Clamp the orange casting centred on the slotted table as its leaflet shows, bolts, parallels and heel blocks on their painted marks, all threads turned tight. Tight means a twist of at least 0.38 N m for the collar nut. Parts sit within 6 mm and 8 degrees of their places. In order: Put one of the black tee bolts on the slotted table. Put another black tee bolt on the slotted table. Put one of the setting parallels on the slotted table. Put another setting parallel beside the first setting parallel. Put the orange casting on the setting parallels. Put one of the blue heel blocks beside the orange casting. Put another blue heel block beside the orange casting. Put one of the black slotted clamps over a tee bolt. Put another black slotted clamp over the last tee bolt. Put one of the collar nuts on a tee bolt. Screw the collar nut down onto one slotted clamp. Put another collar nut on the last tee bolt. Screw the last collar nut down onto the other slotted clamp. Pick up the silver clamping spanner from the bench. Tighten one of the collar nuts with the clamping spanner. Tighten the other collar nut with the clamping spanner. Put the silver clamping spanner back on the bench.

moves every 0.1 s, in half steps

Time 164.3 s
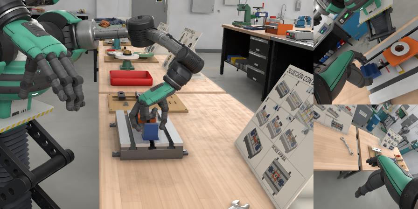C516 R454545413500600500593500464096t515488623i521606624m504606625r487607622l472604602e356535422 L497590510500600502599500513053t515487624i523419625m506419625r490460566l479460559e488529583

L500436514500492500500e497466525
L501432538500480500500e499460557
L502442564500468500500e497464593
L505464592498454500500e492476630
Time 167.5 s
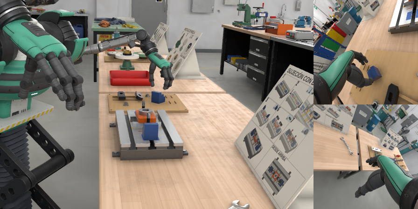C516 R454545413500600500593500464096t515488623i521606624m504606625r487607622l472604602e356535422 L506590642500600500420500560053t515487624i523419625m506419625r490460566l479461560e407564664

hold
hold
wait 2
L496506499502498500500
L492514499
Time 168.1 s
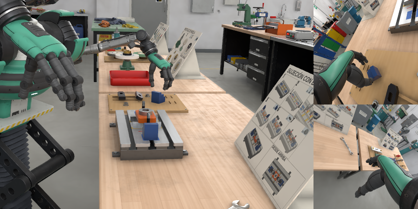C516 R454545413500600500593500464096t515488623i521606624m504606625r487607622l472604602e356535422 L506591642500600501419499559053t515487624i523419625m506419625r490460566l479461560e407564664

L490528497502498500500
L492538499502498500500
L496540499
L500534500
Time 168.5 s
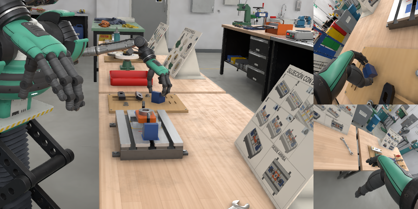C516 R454545413500600500593500464096t515488623i521606624m504606625r487607622l472604602e356535422 L504597642500600501419499558053t515487624i523419625m506419625r490460566l479461560e404564663

L500524500
L500514500
L500506500
hold
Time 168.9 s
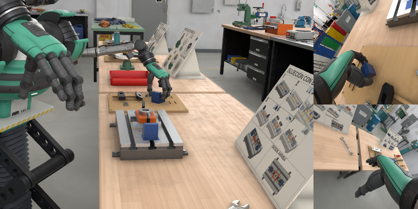C516 R454545413500600500593500464096t515488623i521606624m504606625r487607622l472604602e356535422 L505601642500600501419499558053t515487624i523419625m506419625r490460566l479461560e404565663

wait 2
Lt500495500i500505500m500505500
hold
Lt500495500i500505500m500505500
Lt500496500i500505500m500505500
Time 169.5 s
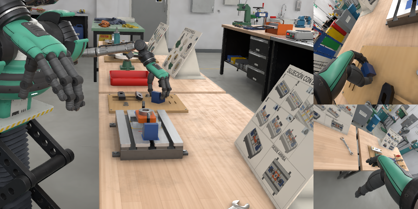C516 R454545413500600500593500464096t515488623i521606624m504606625r487607622l472604602e356535422 L505601642500600501419499558043t515483625i523424625m506424625r490460566l479461560e404565663

Lt500496500i500505500m500505500
Lt500496500i500505500m500505500
Lt500496500i500505500m500505500
Lt501494499i500503499m500503499
Lt502480495i499510498m500509497r500500497l500499498
Lt503467489i498516495m499515494l501500497
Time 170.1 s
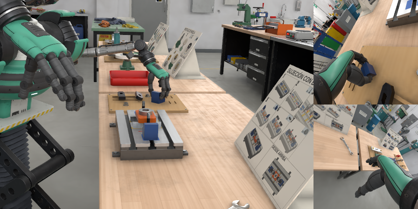C516 R454545413500600500593500464096t515488623i521606624m504606625r487607622l472604602e356535422 L505601642500600501419499558036t515479624i524429625m507428625r490460566l478461559e404565663

Lt503464487i498518495m499517493r500500497
Lt503464487i498520495m499519493r500500497l501499498
Lr500500497l501499498
Ll500500498
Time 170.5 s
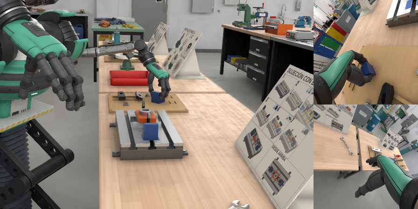C516 R454545413500600500593500464096t515488623i521606624m504606625r487607622l472604602e356535422 L505601642500600501419499558034t515478624i523429626m506429625r490460562l479460556e403565663

Li498519494m499518493r500500497l500500498
L500498500
L500488500r500499497l500499498e500508498
L500474500
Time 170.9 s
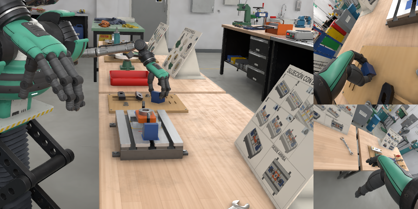C516 R454545413500600500593500464096t515488623i521606624m504606625r487607622l472604602e356535422 L504600642500600501419499558034t515478624i523430625m506429625r490460559l479460553e404565663

L500450500
L500428498r500499498l500499498
L500412498e521490507
L500408496500502500500
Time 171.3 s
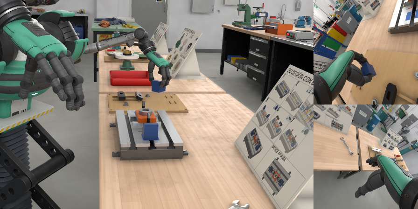C516 R454545413500600500593500464096t515488623i521606624m504606625r487607622l472604602e356535422 L505587642500600501419499558034t515478624i523430625m506429625r490459556l478458551e406563664

L498412486500512500500r499499499
L495420472500524500500
L490438455498542500500
L488456439498558500500e549488506
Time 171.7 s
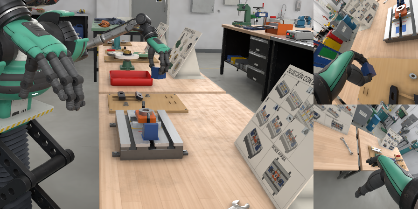C516 R454545413500600500593500464096t515488623i521606624m504606625r487607622l472604602e356535422 L503573636500600501433499574034t514478624i523430625m506429625r490458556l478458551e412560665

L487476429500566500500
L487488427500568500500
L485498427500568502500
L485498427500570502500
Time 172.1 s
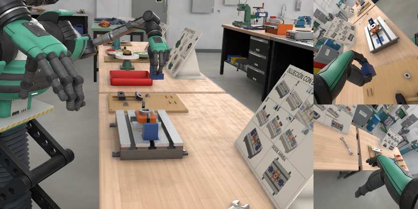C516 R454545413500600500593500464096t515488623i521606624m504606625r487607622l472604602e356535422 L500571621500600502474498596034t514478624i523430625m506429625r490458556l478458551e422556666

L485498427500570500500e558476499
L485496427498568500500e560472497
L485496427498568500500
L483496428500568500500
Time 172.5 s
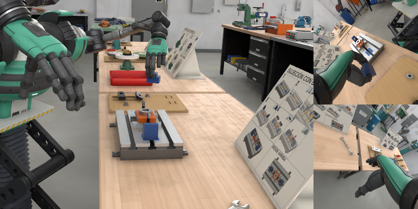C516 R454545413500600500593500464096t515488623i521606624m504606625r487607622l472604602e356535422 L497571607500600501522499598034t514478624i523430625m506429625r490458556l478458551e434550666

L485496427500568500500
L485498429498568500500
L485498429498568500500
L483498430500568500500
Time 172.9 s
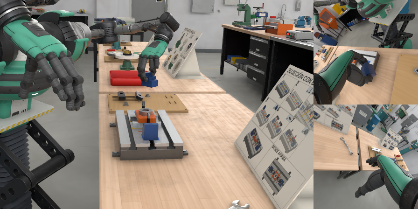C516 R454545413500600500593500464096t515488623i521606624m504606625r487607622l472604602e356535422 L494572593500600501564499577034t514478624i523430625m506429625r490458556l478458551e448539662

L485496427500568500500
L485496427500568500500
L485504427500568500500e573446439
L485514431500566500500e570454433
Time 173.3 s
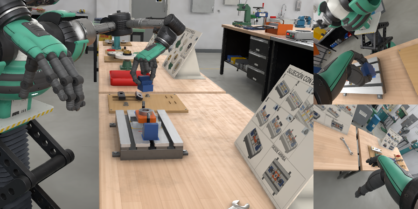C516 R454545413500600500593500464096t515488623i521606624m504606625r487607622l472604602e356535422 L491573578500600502592500538034t514478624i523430625m506429625r490458556l478458551e463529651

L487536443500556500500e557472441
L489556457498542500500e544490450
L493562477498524500500
L497552490498510500500
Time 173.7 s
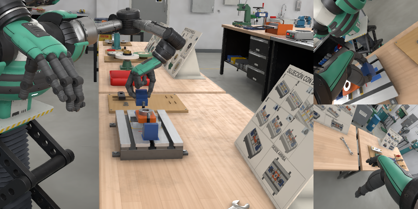C516 R454545413500600500593500464096t515488623i521606624m504606625r487607622l472604602e356535422 L489584571499600501599501513034t514478624i523430625m506429625r490458556l478458551e473525641

L498536498
L498520500
L500506500
L500500500
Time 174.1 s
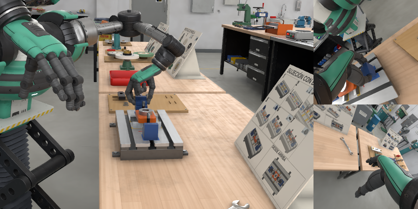C516 R454545413500600500593500464096t515488623i521606624m504606625r487607622l472604602e356535422 L489589571499600501599501513034t514478624i523430625m506429625r490458556l478458551e473527640

hold
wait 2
L500498502
L500502504500500498500
L502506504498500498500
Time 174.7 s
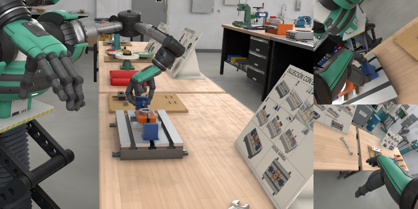C516 R454545413500600500593500464096t515488623i521606624m504606625r487607622l472604602e356535422 L489589571499600501599501513034t514478624i523430625m506429625r490458556l478458551e473528641

L500506504
L500506502
L500506500
Lt505463486r500499500
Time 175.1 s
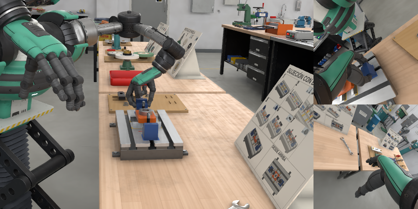C516 R454545413500600500593500464096t515488623i521606624m504606625r487607622l472604602e356535422 L489592571500600500599500513034t514478624i523430625m506429625r490458556l478458551e473528641

L500500500
hold
L498498500
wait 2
L500502500t502481495i499510498m500509497
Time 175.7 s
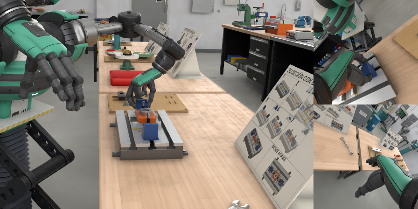C516 R454545413500600500593500464096t515488623i521606624m504606625r487607622l472604602e356535422 L489592571500600500599500513034t515478624i523429625m506429625r490457556l478458551e473528641

Lt499500500i500501500m500501500
Lt500501500i500499500m500499500
Lt500501500i500498500m500498500
Lt500501500i500498500m500498500
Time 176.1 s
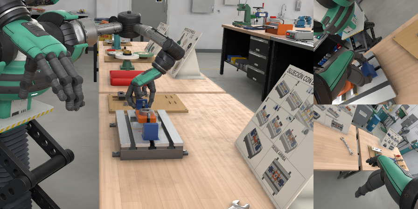C516 R454545413500600500593500464096t515488623i521606624m504606625r487607622l472604602e356535422 L489592571500600500599500513038t515481625i523427626m506427625r490457556l478458551e473529641

Lt500502500i500497500m500497500
Lt500508500i500492500m500492500r500500503l500501503
Lt500507500m500492500r500501504
L498498500t500505500i500495500m500496500r500503505l501502506
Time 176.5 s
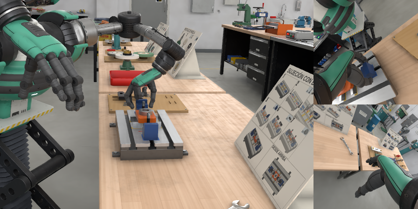C516 R454545413500600500593500464096t515488623i521606624m504606625r487607622l472604602e356535422 L489592571500600500599500513051t515486625i523421626m506420625r490458558l478459553e473529641

Lt500501500m500499500r500502505
Lr500500504l500500503
Lr500499503l500500502
Lt500499500r500500502l500500502
Lr500500502
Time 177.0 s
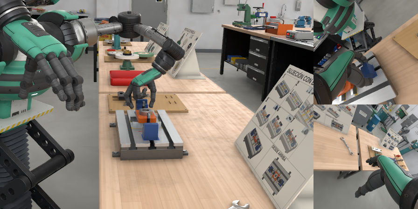C516 R454545413500600500593500464096t515488623i521606624m504606625r487607622l472604602e356535422 L489592571500600500599500513052t515487625i523419626m506419625r490459565l478460559e473529641

hold
Lr500500501
Le499512504
Lr500501501e499526506
L500500502e499532506
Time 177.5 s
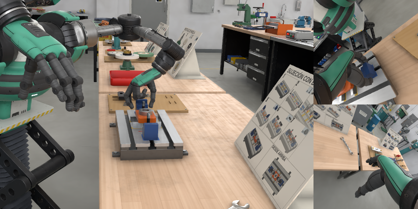C516 R454545413500600500593500464096t515488623i521606624m504606625r487607622l472604602e356536422 L489592571500600500599500513052t515487625i523419626m506419625r490460566l478460559e473531642

Le499530504
L500500502e499532504
Le499534504
Le499534504
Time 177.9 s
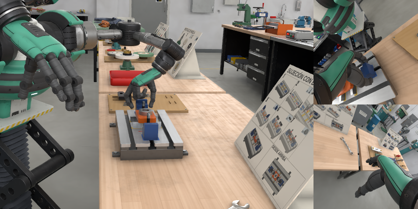C516 R454545413500600500593500464096t515488623i521606624m504606625r487607622l472604602e356535422 L489592571500600499599500513052t515487625i523419626m506419625r490460566l478460559e473537642

L500492500
L500482502
L499458504
L497438508
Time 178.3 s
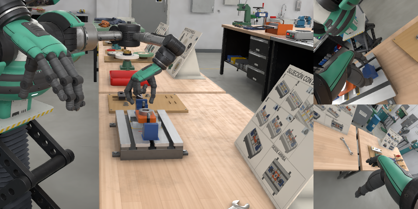C516 R454545413500600500593500464096t515488623i521606624m504606625r487607622l472604602e356535422 L489587572500600499599500513052t515487625i523419626m506419625r490460566l478460559e473539643

L489432528
L483438555500498500500
L474458582
L468478601
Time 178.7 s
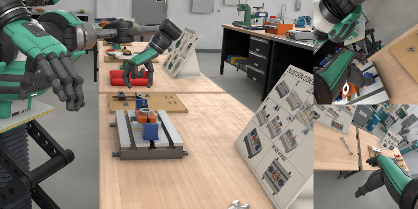C516 R454545413500600500593500464096t515488623i521606624m504606625r487607622l472604602e356535422 L486576584500600499599500514052t515487625i523419626m506419625r490460566l478460559e466537650

L465494611502500500500
L466500613
L471500594
L480500565
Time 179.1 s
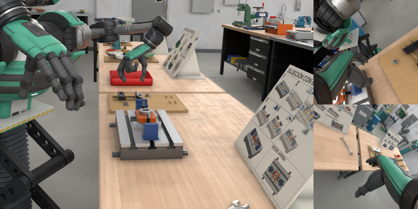C516 R454545413500600500593500464096t515488623i521606624m504606625r487607622l472604602e356535422 L480575604501600499599499514052t515487625i523419626m506419625r490460566l478460559e448538661

Re500498500 L487500544e462488515
L490500535e467478510
L490500535e469476510
L490498535502500500500e467478510
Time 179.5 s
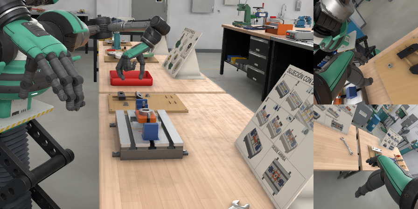C516 R454545413500600500593500464096t515488623i521606624m504606625r487607622l472604602e356535422 L478576610500600499599500514052t515487625i523419626m506419625r490460566l478460559e441535664

L487498540e465476508
L480500565e441464511
L471500594e417444510
L465498611e407424501
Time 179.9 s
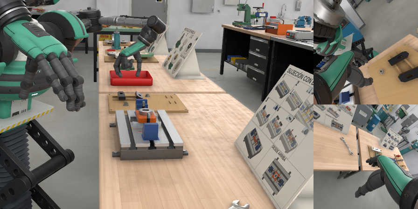C516 R454545413500600500593500464096t515488623i521606624m504606625r487607622l472604602e356535422 L474576626500600499599500514052t515487625i523419626m506419625r490460566l478460559e430527667

L464498613502500500500e416414488
L467508611e433412476
L470522602e451430476
L479546577502500500500e476464485
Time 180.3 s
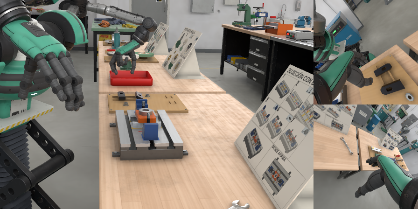C516 R454545413500600500593500464096t515488623i521606624m504606625r487607622l472604602e356535422 L467579647500600499599500515052t515487625i523419626m506419625r490460566l478460559e415511663

L486568552
L493574525
L497562508
L500542500
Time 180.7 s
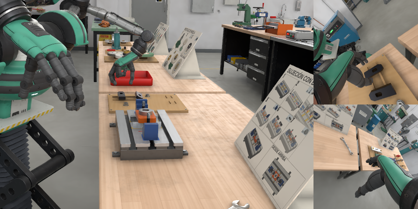C516 R454545413500600500593500464096t515488623i521606624m504606625r487607622l472604602e356535422 L466591652500600499599500515052t515487625i523419626m506419625r490460566l478460559e416511663

L500524500
L500512500
hold
hold
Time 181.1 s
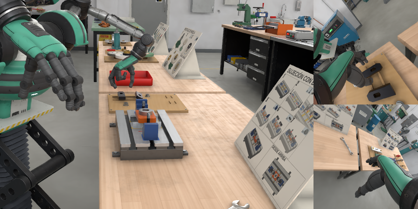C516 R454545413500600500593500464096t515488623i521606624m504606625r487607622l472604602e356535422 L466595652500600500599500515052t515487625i523419626m506419625r490460566l478460559e417512664

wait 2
L498506496i500501500m500501500
L495512495t501491499i500505499m500505499r500500499
L493524493498500500500t500498500i500502500m500502500
L493532493t500494499i500503499m500504499
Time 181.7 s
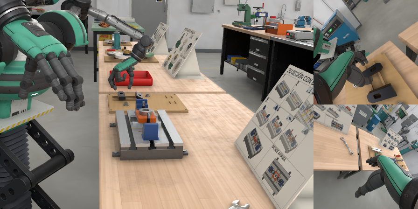C516 R454545413500600500593500464096t515488623i521606624m504606625r487607622l472604602e356535422 L466596651500600500599500515046t515483624i523422625m506422625r490460566l478460559e418512664

L495534495t501483497i500509499m500509498r500499498l501500498
L498530496t500496500i500502500m500502500r500499500l501500500
L498520500t500504501i500499501m500499501r500500501
L500512500
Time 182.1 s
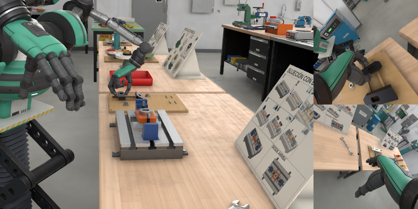C516 R454545413500600500593500464096t515488623i521606624m504606625r487607622l472604602e356535422 L465603650500600499599500515035t515476624i523426625m506426625r490459565l479460559e420514664

L500506500t500507500
Lt500503500m500499500
Lt500501500
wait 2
Lt500495500i500506500m500505500
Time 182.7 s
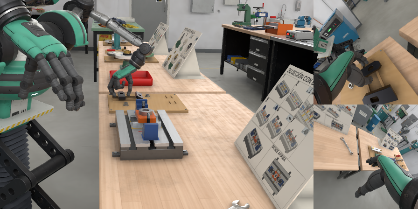C516 R454545413500600500593500464096t515488623i521606624m504606625r487607622l472604602e356535422 L465604650500600499599500515044t515483624i523424626m506424625r490460566l479460559e420514664

hold
Lt500495500i500506500m500505500
Lt500495500i500506500m500505500
Lt500496500i500506500m500505500
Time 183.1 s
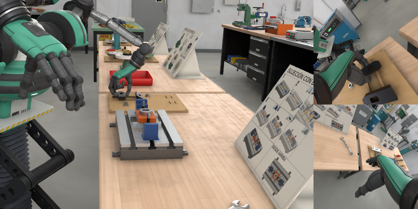C516 R454545413500600500593500464096t515488623i521606624m504606625r487607622l472604602e356535422 L465604650500600499599500515032t515478624i523431626m506430625r490460566l479460559e420514664

Lt500496500i500506500m500505500
Lt500495500i500501499m500505500
Lt500498500i500503499m500501500
Lt501488497i499508498m500505498r500500498l500500499
Lt502478493i499513497m500509496r500500497l500500497
Lt503471490i498516495m499513494
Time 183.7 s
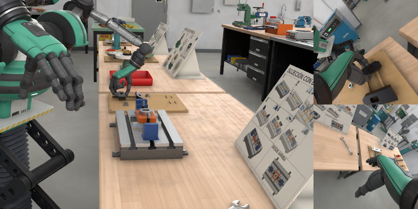C516 R454545413500600500593500464096t515488623i521606624m504606625r487607622l472604602e356535422 L465604650500600499599500515026t515475625i524434626m506433625r490460565l479460559e420514664

Lr500500497
Li497517495m499514495r500500497l501500498
Lt503472490l501499498
Lr500500497l501499498
